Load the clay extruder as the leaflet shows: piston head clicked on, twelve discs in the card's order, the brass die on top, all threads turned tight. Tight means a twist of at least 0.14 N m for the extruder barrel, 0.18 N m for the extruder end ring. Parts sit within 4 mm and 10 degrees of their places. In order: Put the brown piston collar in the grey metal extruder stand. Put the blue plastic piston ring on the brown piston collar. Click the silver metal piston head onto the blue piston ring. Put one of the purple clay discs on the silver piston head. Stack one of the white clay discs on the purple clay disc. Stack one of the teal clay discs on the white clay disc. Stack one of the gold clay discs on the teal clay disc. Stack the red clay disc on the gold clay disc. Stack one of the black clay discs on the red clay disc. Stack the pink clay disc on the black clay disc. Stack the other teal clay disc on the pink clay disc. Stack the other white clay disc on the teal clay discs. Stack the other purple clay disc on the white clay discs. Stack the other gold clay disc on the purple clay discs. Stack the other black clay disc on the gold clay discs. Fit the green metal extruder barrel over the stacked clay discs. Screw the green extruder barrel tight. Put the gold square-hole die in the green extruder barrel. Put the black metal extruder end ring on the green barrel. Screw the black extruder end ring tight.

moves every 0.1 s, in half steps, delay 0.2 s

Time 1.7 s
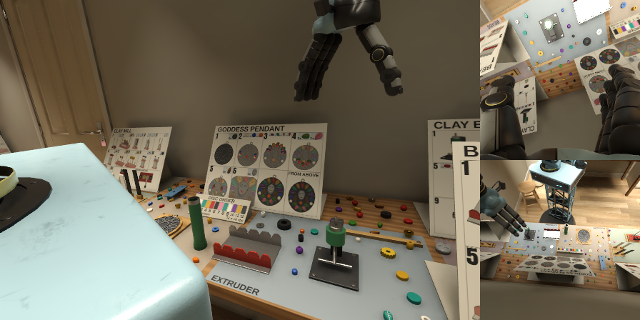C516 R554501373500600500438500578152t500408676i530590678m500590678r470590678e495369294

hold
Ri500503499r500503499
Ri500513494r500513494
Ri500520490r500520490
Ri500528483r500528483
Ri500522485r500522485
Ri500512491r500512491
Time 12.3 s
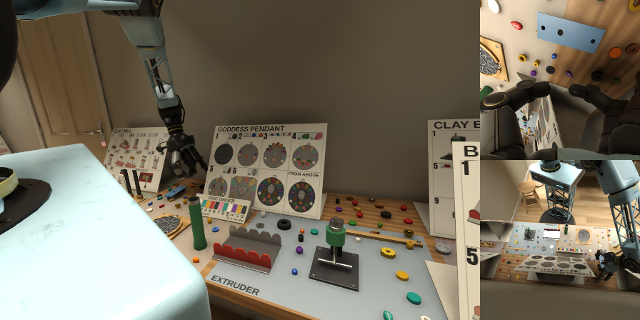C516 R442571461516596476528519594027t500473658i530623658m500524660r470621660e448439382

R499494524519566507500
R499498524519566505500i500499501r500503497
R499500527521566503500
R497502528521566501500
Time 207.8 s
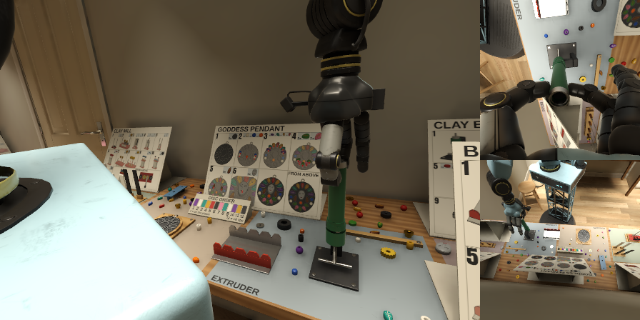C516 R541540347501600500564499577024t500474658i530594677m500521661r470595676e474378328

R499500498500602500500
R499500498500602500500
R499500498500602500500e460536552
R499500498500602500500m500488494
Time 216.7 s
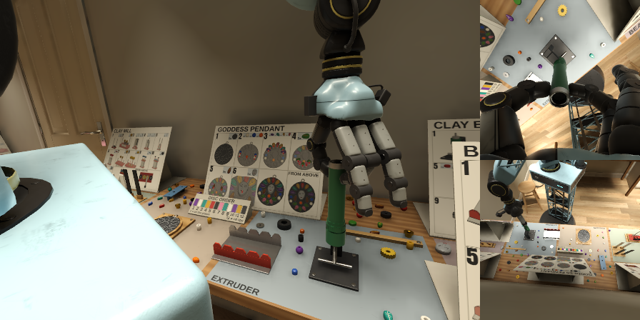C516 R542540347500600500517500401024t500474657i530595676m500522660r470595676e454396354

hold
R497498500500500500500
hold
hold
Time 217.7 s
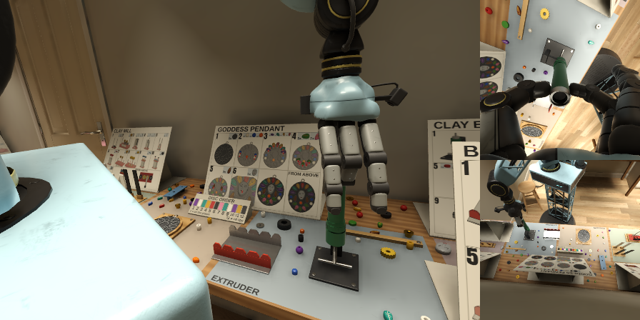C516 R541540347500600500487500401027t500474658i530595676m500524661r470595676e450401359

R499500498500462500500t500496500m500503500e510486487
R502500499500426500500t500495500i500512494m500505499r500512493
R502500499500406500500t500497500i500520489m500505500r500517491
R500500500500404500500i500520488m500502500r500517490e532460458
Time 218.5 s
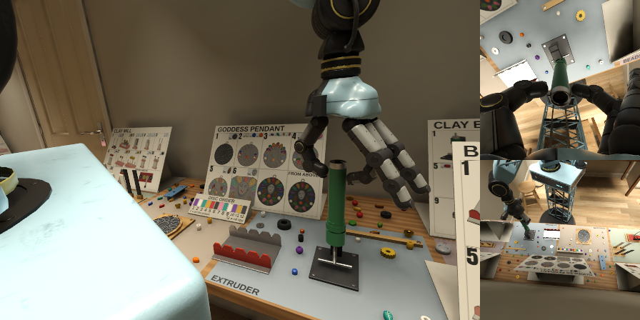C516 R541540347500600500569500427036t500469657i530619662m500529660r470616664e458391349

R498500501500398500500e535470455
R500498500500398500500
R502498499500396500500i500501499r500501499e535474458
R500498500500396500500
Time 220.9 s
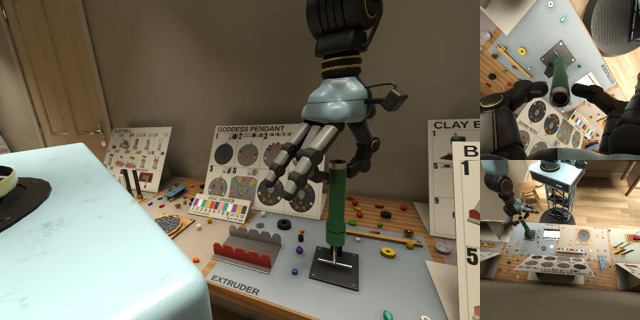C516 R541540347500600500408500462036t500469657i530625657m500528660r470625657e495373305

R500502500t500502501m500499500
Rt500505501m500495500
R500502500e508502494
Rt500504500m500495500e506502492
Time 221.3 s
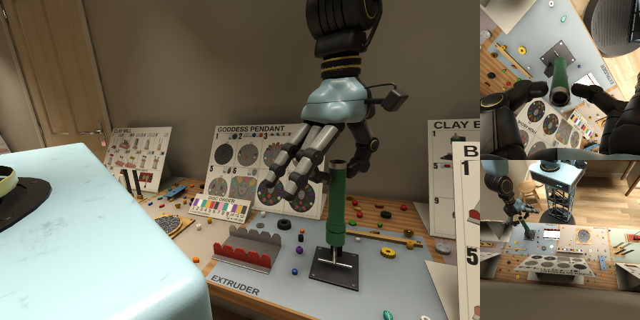C516 R541540347500600500408500462035t500470658i530625657m500528660r470625657e495373305

Rt500503500m500495500
R500500500500504500500t500503500m500499500
R500500500500530500500t500499499m500498499
R500500500500556500500t500501498i500497503m500495497r500497503
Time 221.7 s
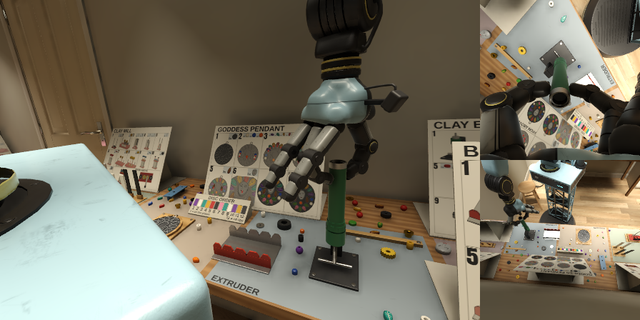C516 R541541347500600500407500463026t500474659i530625657m500523661r470625657e496373304

R500500500500574500500t500503497i500494505m500491496r500493506
R500500500500586500500i500493506r500493506
R500498500501598502500t500505498i500492506m500491496r500492506
R500498500501604502500i500492506r500492506
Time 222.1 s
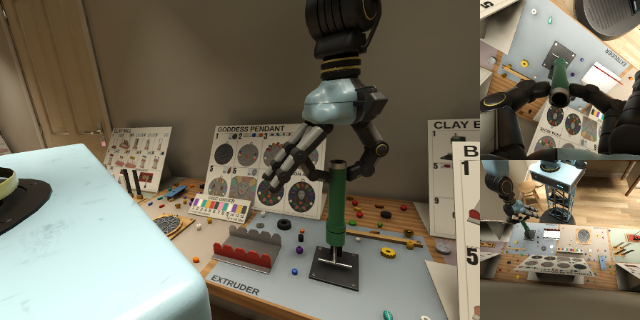C516 R541541347500600500401500512025t500474657i530620661m500522660r470619662e493373308

R502498499500604500500i500492506r500492506
R502498499500604500500i500492505r500492505
R502498499500606500500i500492505m500491496r500492505e470504533
R502498499500606500500i500492505r500492505
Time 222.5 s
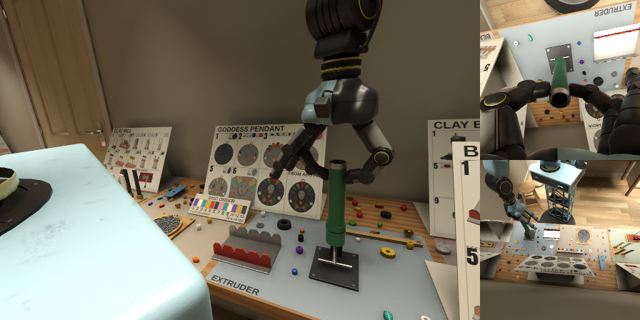C516 R541541347500600500429500571025t500474657i530612667m500522660r470611668e490373311

R500498500500604500500i500492505m500490496r500492505
R502498499500604500500i500492504r500493504
R502498499500604500500i500493503r500496502e471510534
R500500500500604500500i500495502
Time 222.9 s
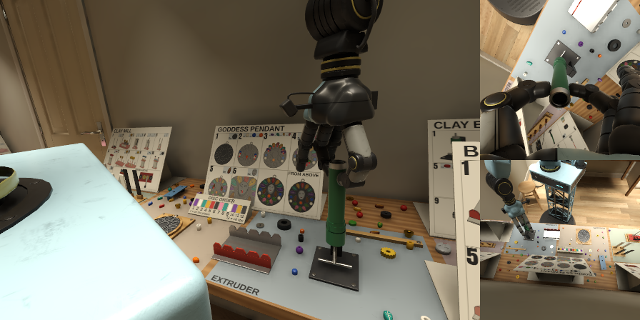C516 R541541347500600500498500600025t500475657i530602673m500522660r470602673e484374317

R499500498501604502500i500496502r500498501
R500498497501604502500e467514535
R500498497500606500500
R499500498498606501500
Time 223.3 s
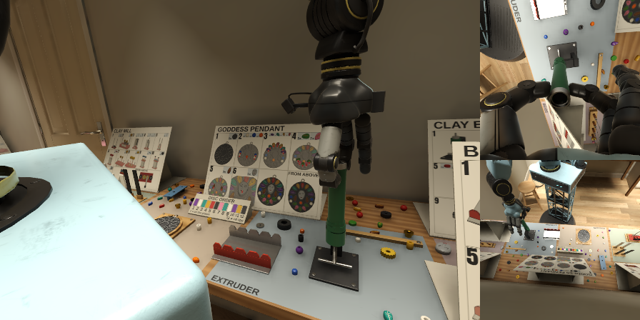C516 R541541347500600500568500573024t500475657i530595676m500522660r470598675e479376324

R499500498500604500500
R499500498500604500500e460522543
R499498498500604500500
R499500498500604500500
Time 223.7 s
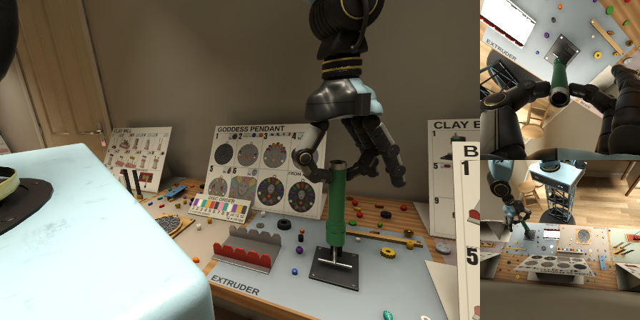C516 R541541347500600500600500505024t500474658i530594676m500522660r470598676e472380333

R499500498500602500500e460530546
R497498500500600500500
R497498500500600500500e460538549
R499498498500600500500
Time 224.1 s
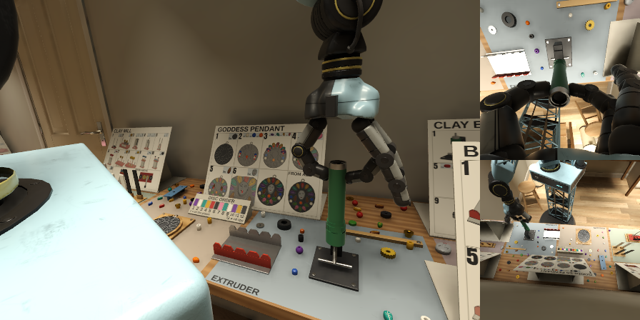C516 R541541347500600500576500435024t500474658i530594676m500522660r470598676e464386342

R497500500500598500500
R498500501500598500500e463542544
R500498500500578500500
R498498501500540500500
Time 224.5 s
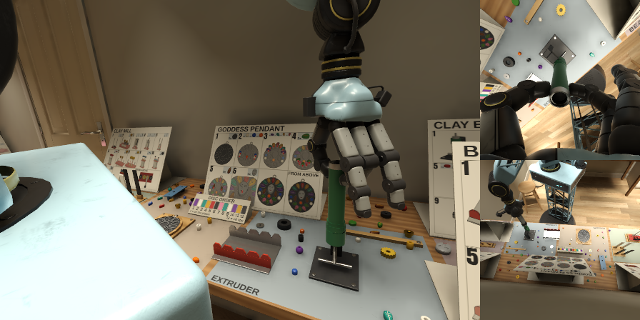C516 R541541347500600500514500401024t500474658i530594676m500522660r470598676e456394352

R500498500500512500500
hold
hold
Rt500502499m500494497
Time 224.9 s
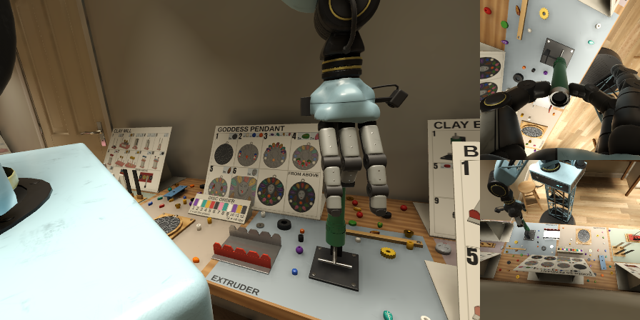C516 R541541347500600500486500401024t500474658i530594676m500522660r470598676e452398357

Rt500501500m500499500
R498496501t500499500m500501500
hold
R499498498t500498499m500500499
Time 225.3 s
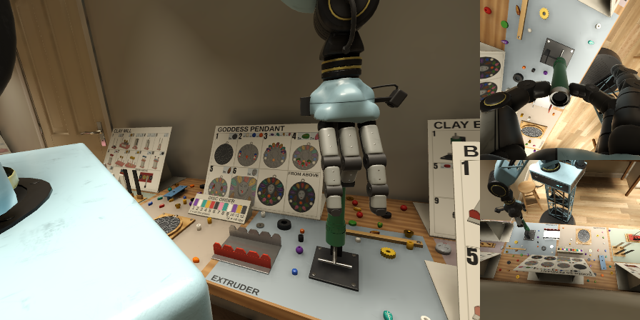C516 R541541347500600500487500401026t500474658i530594676m500523661r470598676e452399357

R499500498500494500500t500498500m500500499
R500500500500460500500t500495500m500504499e511486485
R500500500500426500500i500515492m500506499r500513492
R502500499500406500500t500498500i500517491r500516490
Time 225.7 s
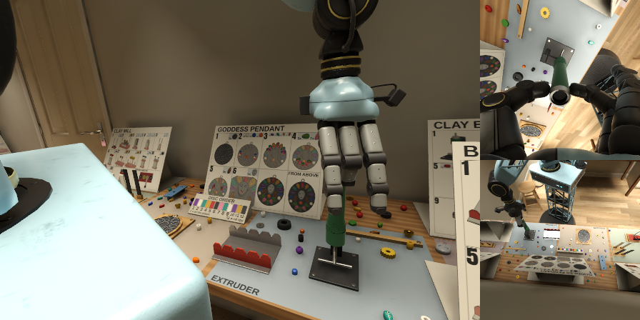C516 R541540347500600500498500400030t500472658i530594676m500525660r470598676e453397355

R500500497500402500500t500499500i500517490m500502500r500516490e537460457
R502500499500402500500i500516489r500515489
R500500500500400500500i500514490m500499500r500512491
R500500500500400500500i500510492r500509493e537468454
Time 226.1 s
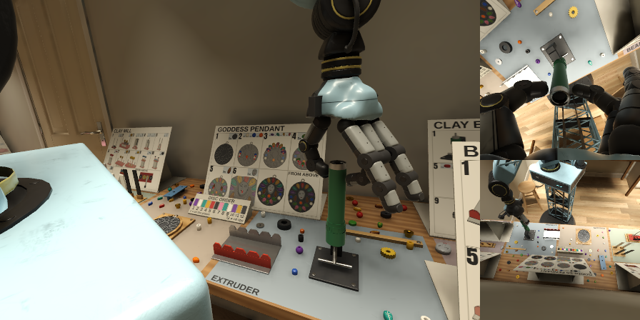C516 R541541347500600500563500422037t500469657i530614666m500529660r470615664e460389346

R499498498500400500500
R500498500500398500500i500502498e534472456
R502498499500398500500i500504496
R502500499500398500500
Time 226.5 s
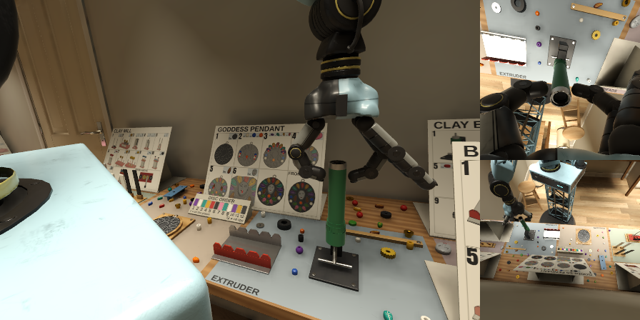C516 R541541347500600500597500476037t500469658i530621660m500529660r470624657e466384339

R500500500500398500500e535480458
R500500500500396500500i500503497
R500498500500396500500e532484463
R502498499500398500500
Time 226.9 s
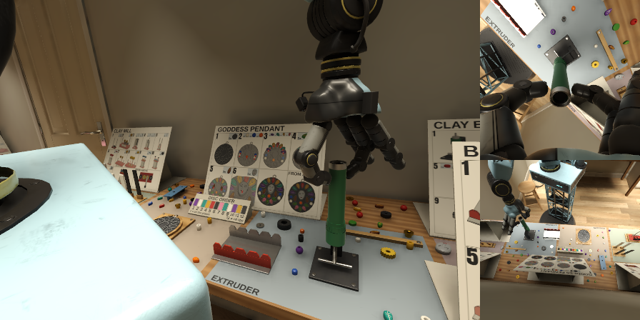C516 R541541347500600500582500557037t500469658i530621660m500529660r470624657e475378328

R500500500500398500500i500503497
R499500498500396500500e530492467
R500498500500396500500
R500500500500398500500i500503497
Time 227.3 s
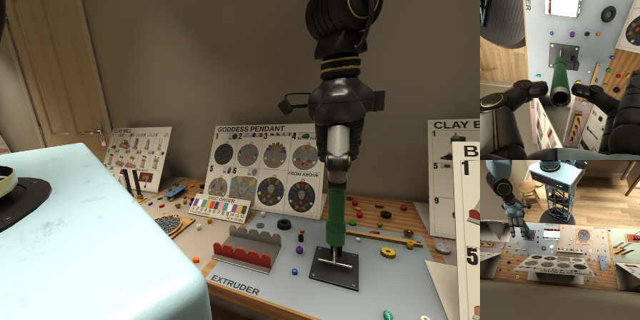C516 R541541347500600500520500598037t500469658i530620661m500529660r470624657e482375320

R502500499500398500500
R502500499500398500500i500503497e524496472
R500498500500396500500i500503497
R500500500500396500500i500506494
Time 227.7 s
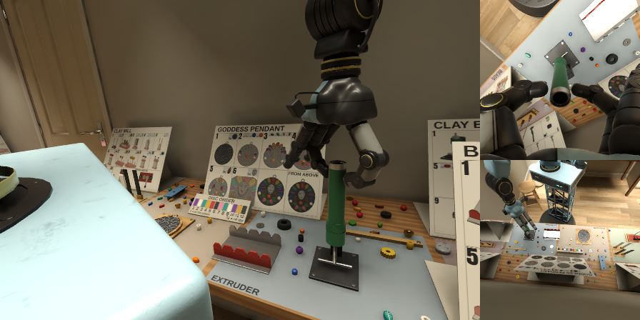C516 R541541347500600500456500590037t500469658i530618662m500529660r470624657e486374315

R502500499500398500500
R502500499498398501500
R498500501500398500500e521498478
R500500500500396500500
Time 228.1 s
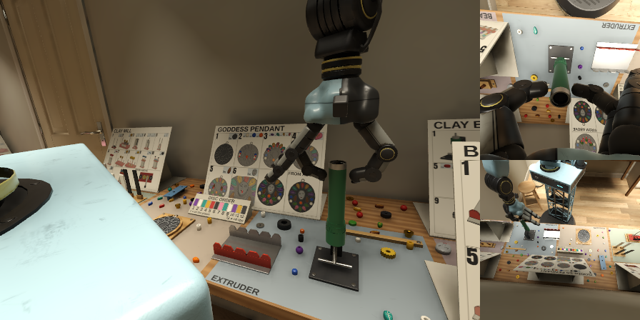C516 R541541347500600500406500535037t500469658i530618662m500529660r470624657e492373309

R499500498500404500500
R502498499500440500500
R500500500500478500500
hold
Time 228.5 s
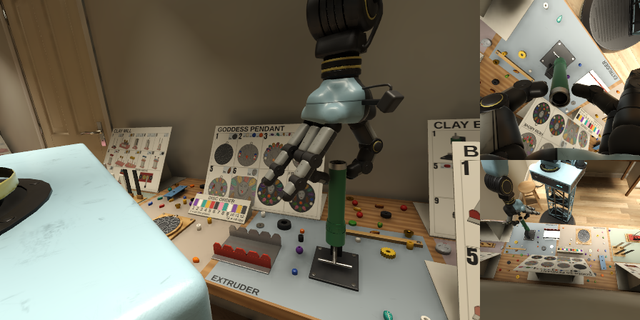C516 R541541347500600500407500463037t500469658i530619662m500529660r470624657e497373304

hold
Rt500502500m500498500
Rt500505500m500495500
R500502500
Rt500504500m500495500
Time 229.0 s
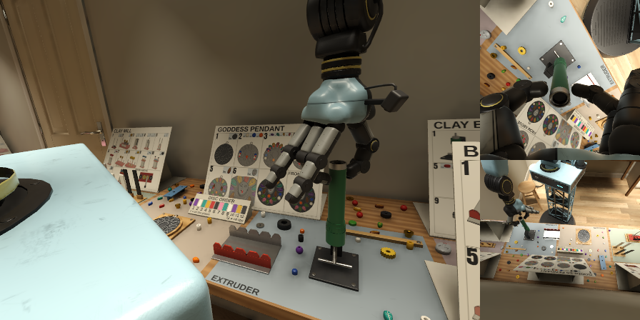C516 R541541347500600500407500462035t500470657i530619662m500528660r470624657e497373304

Rt500503500m500495500
Rm500500501
Rt500501499i500505496m500495498r500499501
R500500500500506500500t500505497i500501499m500488494r500495504
R500500500500542500500t500508495i500497503m500483491r500491507
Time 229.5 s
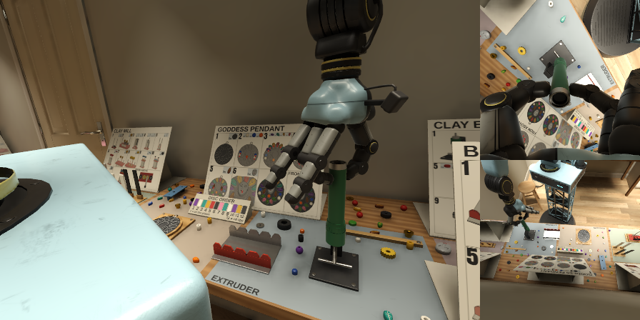C516 R541541347500600500407500462026t500474658i530619662m500523661r470624657e497373304

R500500500500580500500i500493506r500492507
R500498500500600500500t500510496i500493505m500483492r500492506e475500526
R500498500500604500500i500493505r500492506
R500498500500604500500i500496503r500492505
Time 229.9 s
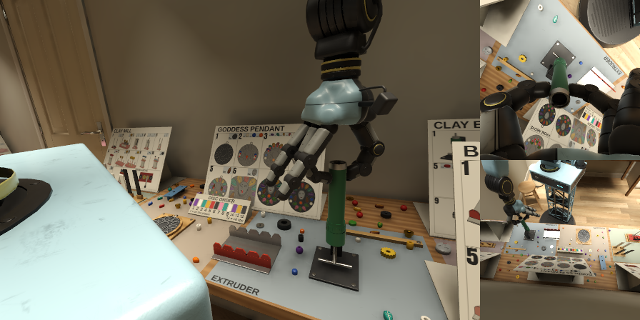C516 R541541347500600500400500490023t500475657i530616664m500521659r470617663e496373306

R502498499500602500500r500492505e473502527
R502498499500602500500i500501499r500492505
R500498500500604500500r500492504
R502498499500604500500e472506529
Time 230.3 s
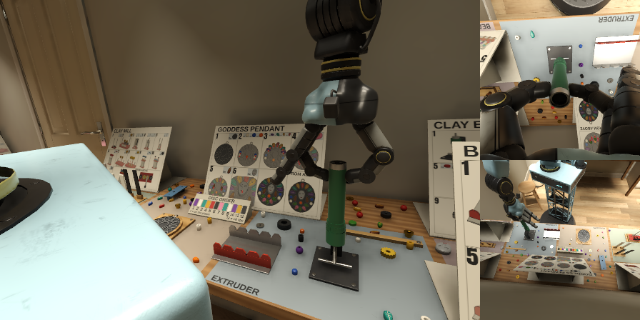C516 R541541347500600500427500568023t500475657i530608670m500522660r470606671e489374313

R502498499500602500500i500497502r500496502
R500498500500602500500i500495503m500482491r500495502
R502498499500604500500e470508533
R502498499500604500500i500498501
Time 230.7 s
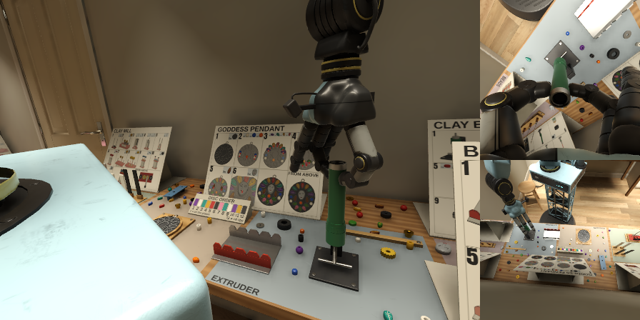C516 R541541347500600500493500600023t500475657i530607671m500522660r470599674e484375319

R499498498500602500500i500498501r500498501
R500498497500602500500e467512535
R500498497500604500500
R499498498500604500500
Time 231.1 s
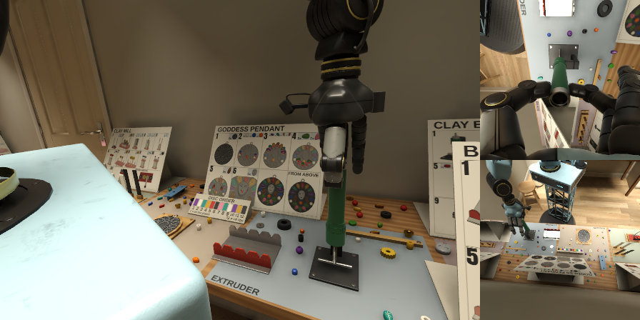C516 R541541347500600500556500583023t500475657i530603673m500522660r470595676e479377324

R500498497500600500500i500498501e465518539
R499498498500584500500
R499498498500566500500
R499498498501556502500
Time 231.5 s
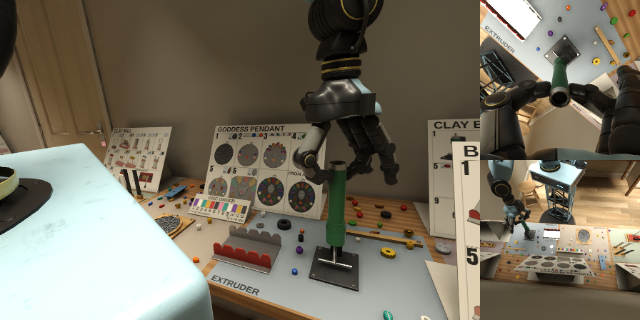C516 R541541347500600500598500522023t500475657i530602674m500522660r470594676e472380332

R499498498500554500500e478514524
R499498498500556500500
R499498498500556500500
R499498498500556500500e475518526
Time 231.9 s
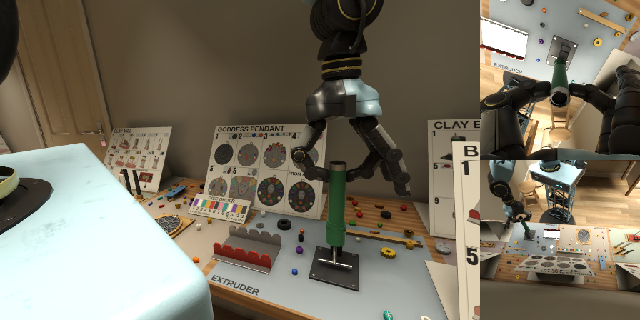C516 R541541347500600500597500477023t500475658i530601674m500522660r470594676e468383338

R497498497500554500500
R497500500500542500500
R499500498500528500500
R498500501500520500500
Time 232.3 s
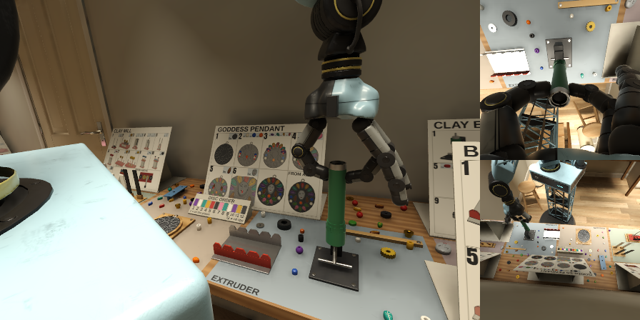C516 R541541347500600500581500441023t500475658i530601674m500522660r470594676e463386343

R498500501500518500500
R500500500500500500500
hold
hold
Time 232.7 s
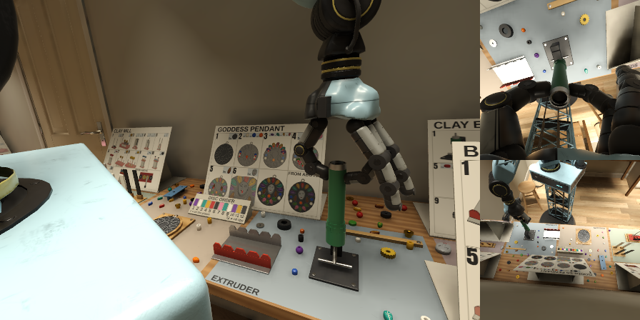C516 R541541347500600500570500428023t500475657i530601674m500522660r470594676e461388345

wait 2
Ri500499500m500484492
R500498500t500504498m500492497
Rt500499500i500501500m500499500
Ri500501500m500501500
hold
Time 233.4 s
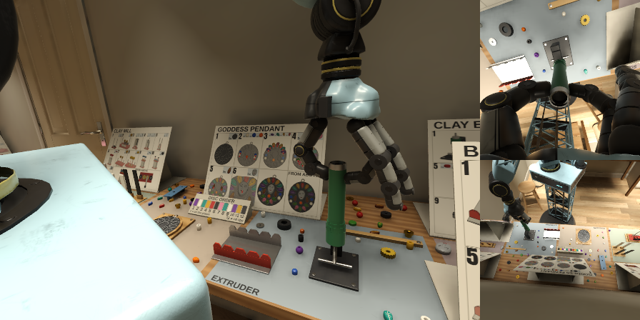C516 R541541347500600500572500431024t500475658i530599674m500522660r470594676e462387344

Rt500499500
Rt500498500m500501500
Rt500495500i500503498m500505499r500504498
R500496500t500494500i500512492r500516491
R500486500500498500500t500497500i500514491m500504500r500517491
R503476503500494500500i500515490m500501500r500516490
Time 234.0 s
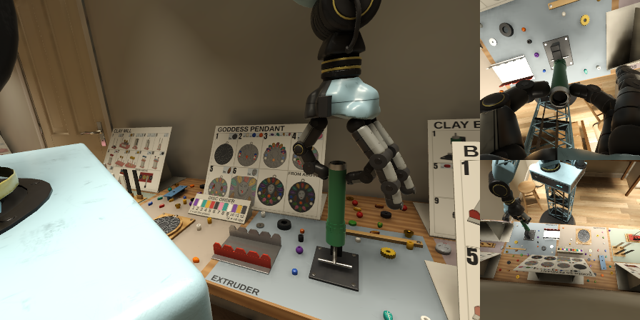C516 R541540347500600500572500430034t500470658i530604672m500527660r470599674e461387344

R510478512503484500500t500501500i500513490r500515490
R516490523504472502500i500509492r500513490
R522506533504458502500i500505495
R529516541505448503500i500505496e549508506
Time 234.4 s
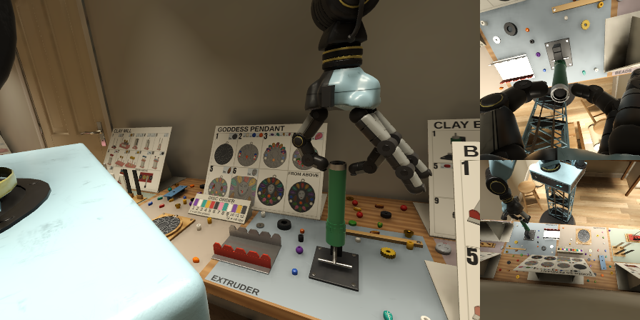C516 R543537349500600501577501436036t500469657i530620661m500528660r470618662e461385342

R534526547507440505500r500504496e560516513
R537532550507436505500e567522515
R538536552507434505500i500504496e571528516
R536536553508434506500r500503497e571532519
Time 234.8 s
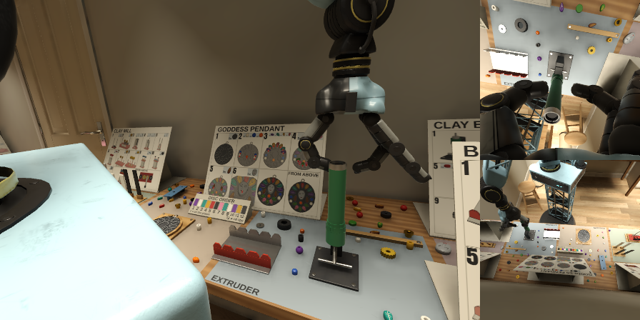C516 R548541358496600504596505471035t500470657i530622660m500528660r470621660e470387343

R536538553506434508500i500503497e570538522
R538538555506434508500i500504496e567542525
R538540555504434507500r500503497e564548527
R538542555504434507500e561554527
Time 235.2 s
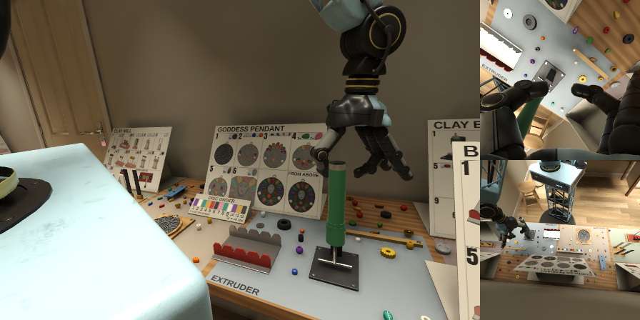C516 R556549369489599504598510519035t500470657i530621660m500528660r470620661e485394347

R538544555502434509500e558560530
R538544555502434509500i500505496r500503497e554564531
R536546556501434507500
R535548554498434507500i500503497r500503497
